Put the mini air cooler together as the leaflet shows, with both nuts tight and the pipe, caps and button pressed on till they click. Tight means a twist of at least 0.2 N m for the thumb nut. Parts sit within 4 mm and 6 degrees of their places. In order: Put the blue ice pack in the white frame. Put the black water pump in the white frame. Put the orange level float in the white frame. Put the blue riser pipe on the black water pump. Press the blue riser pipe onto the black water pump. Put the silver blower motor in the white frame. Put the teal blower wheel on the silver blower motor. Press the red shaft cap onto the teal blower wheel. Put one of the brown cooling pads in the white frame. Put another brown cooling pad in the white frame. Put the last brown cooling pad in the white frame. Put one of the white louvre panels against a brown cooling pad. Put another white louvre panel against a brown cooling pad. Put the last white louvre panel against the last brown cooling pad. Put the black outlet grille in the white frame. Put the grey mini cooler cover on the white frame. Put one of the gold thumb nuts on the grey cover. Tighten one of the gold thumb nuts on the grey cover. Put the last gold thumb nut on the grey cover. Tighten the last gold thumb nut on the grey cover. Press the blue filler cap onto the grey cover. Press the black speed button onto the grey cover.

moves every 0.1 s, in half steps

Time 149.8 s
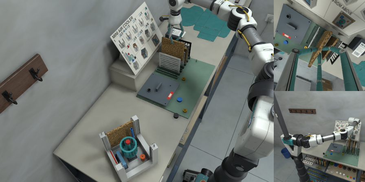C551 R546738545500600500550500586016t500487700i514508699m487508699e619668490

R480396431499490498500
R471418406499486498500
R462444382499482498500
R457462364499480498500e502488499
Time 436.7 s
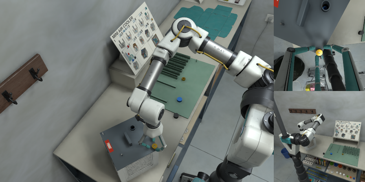C551 R506750367500600500592500539040t500476699i522511700m471510700e542647442

R506500499500494500500i500502500m498519502
Rm506501500
Rm507491499
Rt500502500i498499500m501495499
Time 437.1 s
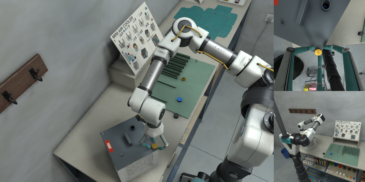C551 R506750367500600500592500540040t500475699i522512699m476515700e542648443

R504500491t500504500i496498500m503496499
R508502486i496498500m507495500
R508502486t500504500i496498500m510494500
R507502492t500504500i496498500m504498500
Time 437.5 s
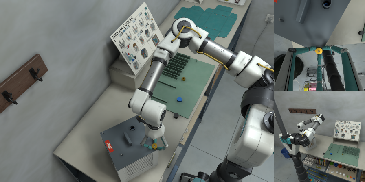C551 R507751366500600500592500540027t500480699i517509699m483510700e541648442

R503502496t500499500i499500500m501500499
R504502498500508500500t500509497i488493495m512493495
R501502497500540500500t500523491i472484487m528484487
R501500497500580500500t500530488i466480482m533481483e502484495
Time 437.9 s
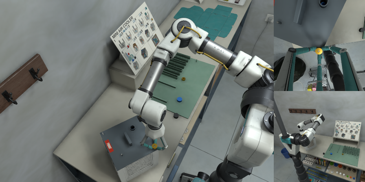C551 R507751366500600500594500534020t500481698i514507698m487508698e541648442

R503500496500608500500i466482483m532481484
R503498496500614500500t500527490i464484483m531478484
R503498496500582500500t500526490i463488483m528474484
Rt500530488i456490479m528469481
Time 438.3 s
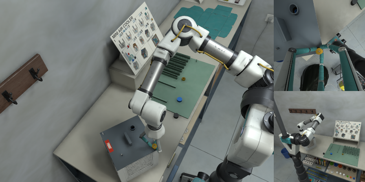C551 R507752365499600500596501471019t500483697i516497697m495514697e541644440

Rt500534485i451493476m529463478
Rt500536484i448494474m531460475
Rt500534485i451498476m529458475
R503494494499500498500t500528489i461506484m525458479
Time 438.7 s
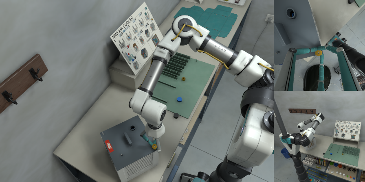C551 R507752367500600500595500468015t500486696i507493694m492516697e541644440

R501486490t501519493i474516493m516460485
R502476487t501512497i484518498m509468491
R502466487t501508499i490517500m506474494
R500462488t500505499i495515500m507479494
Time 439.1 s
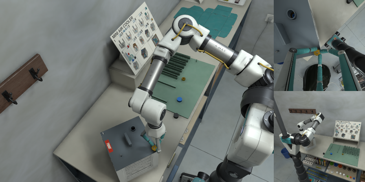C551 R508749365501600500595499468015t500487697i498509695m485510699e541643440

R497470495t500504499i508503502m509485494
R496484500t500494504i516498505m498506503
Rt500495503m494509504
Rt500496502m495508504
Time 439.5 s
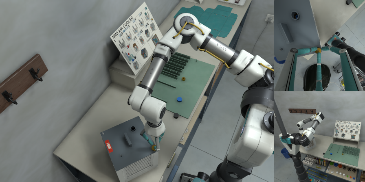C551 R507746365501600500595499468017t500485699i513508699m487505699e542641440

Rm498503501
Rt500497500i502501500m497503501
R501500497501490502500t500492500i507504500m493505500
R501498497501480502500t500492500i507504500m493504500
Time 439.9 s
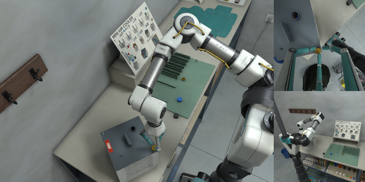C551 R507746366500600500596500471031t500478699i519511700m481511700e543641440

R501498497500466500500
R501498497500454500500m498501500e501508506
R501498497500442500500
R500496496500434500500
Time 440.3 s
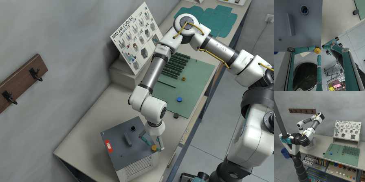C551 R507746366500600500600500499037t500475700i522512700m478513700e543643441

R500496496500432500500
R501498497500432500500
R501498497500438500500
R503498496500446500500
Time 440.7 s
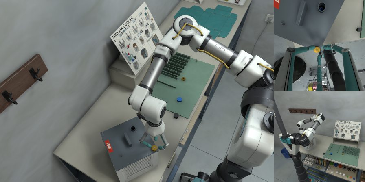C551 R507746366500600500594500534037t500475700i522512700m478513700e542645442

R502496495500460500500
R501498497500472500500
R501498497501484502500
hold
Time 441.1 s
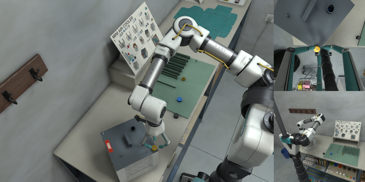C551 R507745366500600500585500552037t500475700i522512700m478513700e542647443

hold
R501498497500498500500
hold
hold
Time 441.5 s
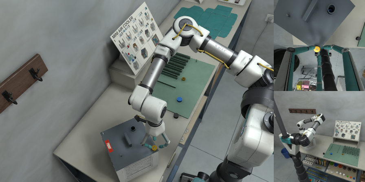C551 R507745366500600500585500553037t500475700i522512700m478513700e542647443

hold
R498500488
R494504481
R493510479
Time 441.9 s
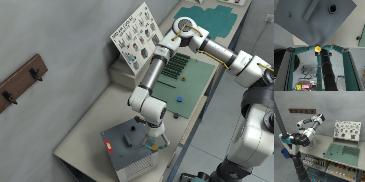C551 R507746364500600500585500553037t500475700i522512700m478513700e542647442

R496516484
R500522491
R503522496e495508496
R501516497
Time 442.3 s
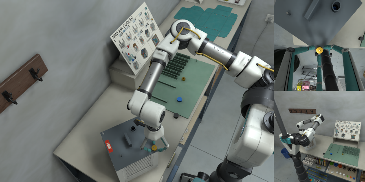C551 R506749363500600500585500553037t500475700i522512700m478513700e540649440

hold
hold
hold
R503500496t500503500i497498500m503499500
R503502496t500505500i495497500m505498500
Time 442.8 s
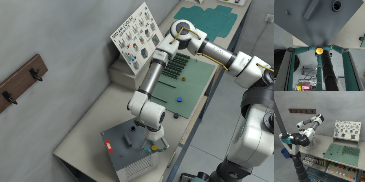C551 R506750363500600500585500553034t500477700i520511700m479512700e540649440

R501504497t500505500i495497500m505497500
Rt500505500i496498500m504497500
R501502497t500505499i493496498m506496498
R501502497502508499500t500516494i479488491m520488492
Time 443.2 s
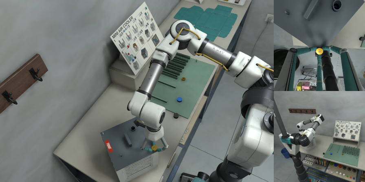C551 R506751363500600500585500553022t500483699i515509699m485509699e540649440

R501502497502550499500t500519493i475486489m524486490
R501500497500598500500t500517494m522488491
R501500497500634500500t500520492i471485487m525485488
R501500497500638500500t500521492i468487486m525481487e503470489
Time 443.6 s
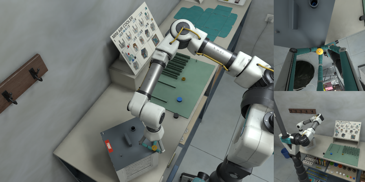C551 R506751363500600500600500500019t500485698i516501698m490513698e539647439

R503498496500600500500i467492487m523477487
R503498496t500519493i468499489m517474489
Rt500520493i465501488m516468488
R503498496500504500500i465505489m513467489
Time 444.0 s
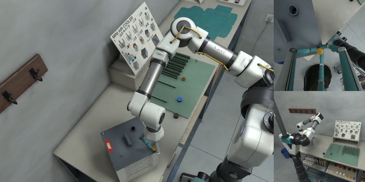C551 R506751363500600500595500468019t500485698i516498698m493515697e540644437

Rt501519493i466507489m512466489
Rt501518494i466509490m510465489
R503498496500506500500t501517494i468509490m510467489
R502498495500530500500
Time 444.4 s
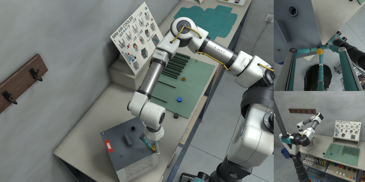C551 R506751363500600500594500466019t500485698i516499698m491514698e540644438

R502498495500554500500t501517494m511468489
R502498495500550500500t501518494i467508490m512466489
R502498495500530500500t501519493i466508489m513465488
Rt501520493
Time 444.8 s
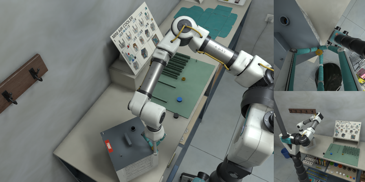C551 R507751364500600500583500445017t500485698i511497697m489515698e540643437

Rt501518494i472510492m514466489
Rt501516495i475511493m513468490
R498496488t501512496i480511495m510472492
R498488488t501509497i485511497m507476494
R498478488t501507498i489512498m504480496
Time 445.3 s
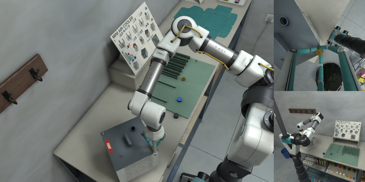C551 R507751364500600500583500444018t500485698i512498697m489515698e540643437

R497468490t501505499i491511499m503482497
R498462492t501503499i494509499m504484496
R495468496t501504499i501500500m505487496
Rt500496503i509499503m499504502
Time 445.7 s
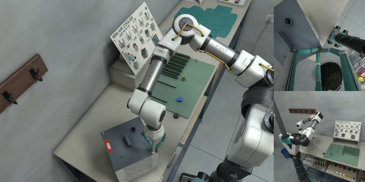C551 R506746362500600500583500444009t500488697i506509697m490500696e541640437

Rt500495503
R502498499t500497501
hold
hold
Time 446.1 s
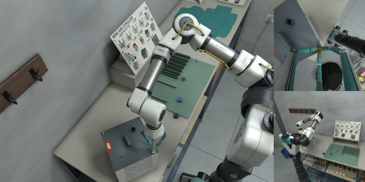C551 R506746363500600500583500444020t500483700i514508700m486508700e541640437

hold
hold
R501498497500490500500t500499500i502501500m499501500
R501498497500478500500t500493500i507503500m494504500
R501498497500460500500t500491500i508504500m492505500
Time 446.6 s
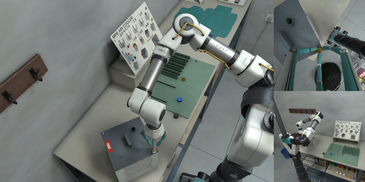C551 R506746363500600500586500448025t500481699i516510700m484509700e541640438

R501496497500448500500
R501496497500436500500t500498500
R501496497500432500500
R503496496501434502500
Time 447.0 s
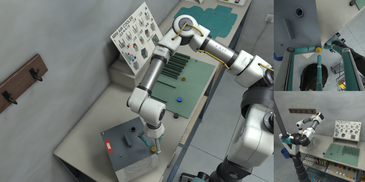C551 R506746363500600500598500480038t500475699i522513700m478513700e541643439

R502498495501440502500
R502498495502454499500
R500498496502468499500
hold
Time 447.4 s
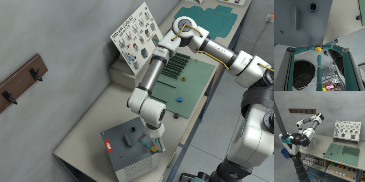C551 R506745363500600500599500511038t500475699i522513700m478513700e541645440

R501498497500492500500
hold
R501498497500498500500
hold
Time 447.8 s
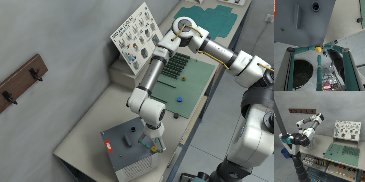C551 R506745363500600500599500514038t500475699i522513700m478513700e541645440

hold
hold
R500506491
R498514488
R498524488
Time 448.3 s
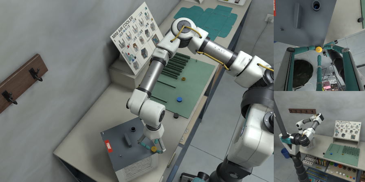C551 R506747362500600500599500514038t500475699i522513700m478513700e540646439

R498526492
R500520496
hold
hold
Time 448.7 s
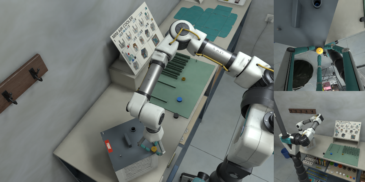C551 R506750362500600500599500514038t500475699i522513700m478513700e539648438

hold
R501500497t500502500i497498500m503498500
R501502497t500505500i495497500m505497500
Ri495497500m505497500
R501504497t500504500i495497500m505497500
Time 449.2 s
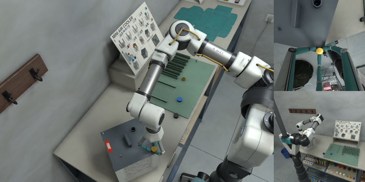C551 R506751362500600500599500514027t500480699i517510700m483510700e539648438

Rt500504500
R501504497500506500500t500510497i487492495m513493495
R501502497500540500500t500519493i473485488m526485488e502486495
R503500496500580500500t500515495i478488491m521488491
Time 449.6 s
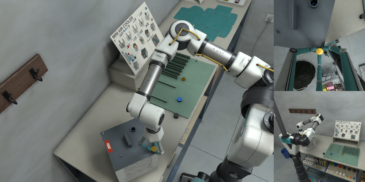C551 R506751362500600500600500502020t500484698i515506699m486509699e539648438

R502498495500610500500t500514495
R503498496500614500500t500514495i475492491m520484491
R501498497500582500500t500516494i471495489m519481490
Rt500518493i467498488m518476489
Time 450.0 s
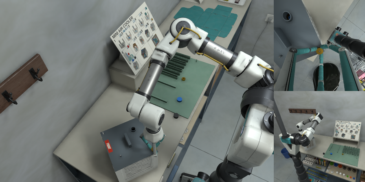C551 R506751362500600500587500450020t500484698i517500698m492514698e539644436

R503498496500514500500t500520492i465500487m518471487
Ri464502487m517469487
Rt500520492i462503486m517467486
R503498496500506500500t501523491i460503485m520464484
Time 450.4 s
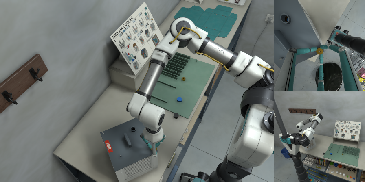C551 R506751362500600500583500445020t500484697i516499698m492514698e539643436

R502498495500536500500t501524491i459503485m521462483
R502498495500564500500t501525490i457504484m520460482
R500496491501560502500t501524490i460507485m520459482
R497496490t501523491i464512487m518458483
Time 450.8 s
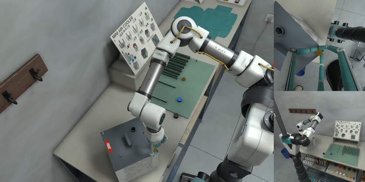C551 R506752363500600500564500423016t500486697i510495696m492516698e539642435

R494496489500512500500t501520493i469514490m516459485
Rt501518494i471514491m514461486
Rt501517494i473514492m513462487
Rt501516495i474514493m512463488
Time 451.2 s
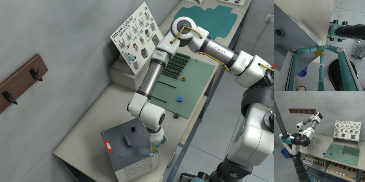C551 R506752362501600500562500422017t500486697i511495697m492517698e539642435

R495494491t501513496i478514494m510467490
R495486491t501509498i484514497m506472494
R496478493t501507498i487510497m503477495
R495468496t501506498i491504498m502481496
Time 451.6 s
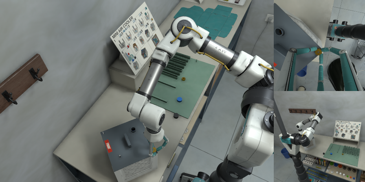C551 R506750361501600500562500422019t500482698i506511697m489514699e539641435

R495462498t501505498i498500499m502483496
R496468500t501505499i506496501m501486497
Rt500501501i502494500m505500499
Rt500500501i500495500m503505501
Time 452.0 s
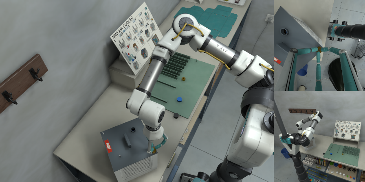C551 R506746361500600500562500422009t500487697i509507697m491501696e540639436

Rt500496502i506501502m495507503
hold
R503498496501498502500t500495501i507504502m493504502
R501498497501490502500t500492501i508505501m492505501
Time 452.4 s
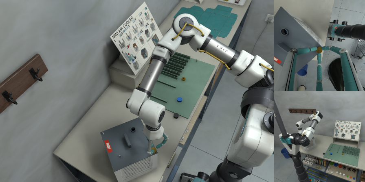C551 R506746362500600500562500422022t500482699i515508699m485508699e541639436

R501498497500478500500t500492500i508505500m492505500
R501496497500462500500t500494500
R501496497500450500500
R501496497500438500500
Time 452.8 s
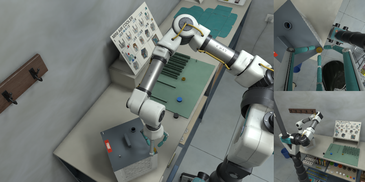C551 R506745362500600500578500438038t500475699i522513699m478513699e541640437

R502498495500432500500
R502498495500434500500
R501496497501442502500
R501496497501456502500
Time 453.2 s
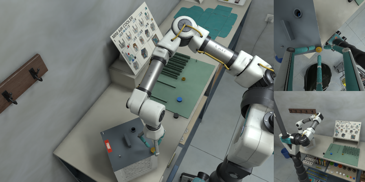C551 R506745362500600500596500471038t500475699i522513699m478513699e540643438

R501498497502468499500
R501498497502482499500
hold
hold
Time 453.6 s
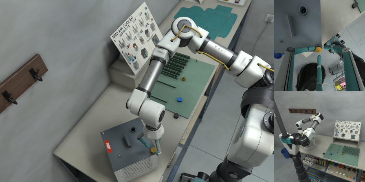C551 R506745362500600500598500482038t500475699i522513699m478513699e540644438

R503498496500498500500
hold
hold
hold
R498506492
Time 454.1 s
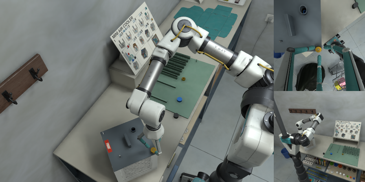C551 R506745362500600500599500483038t500475699i522513699m478513699e540644438

R497516486e492504490
R497526486
R500526491
R500520496
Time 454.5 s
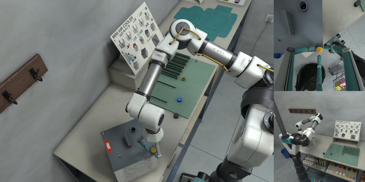C551 R505749360500600500599500483038t500475699i522513699m478513699e538645436

hold
hold
hold
R503500496t500503500i498499500m502499500
Rt500505500i496498500m507496500
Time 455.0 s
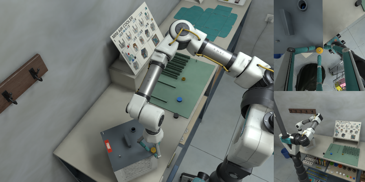C551 R505750360500600500599500483037t500475699i522513699m478512699e538646436

R501502497t500505500i496498500m504498500
R501502497t500505500i496498500m504498500
R501504497t500505500i496498500m503498500
R501502497500506500500t500503500i496498500
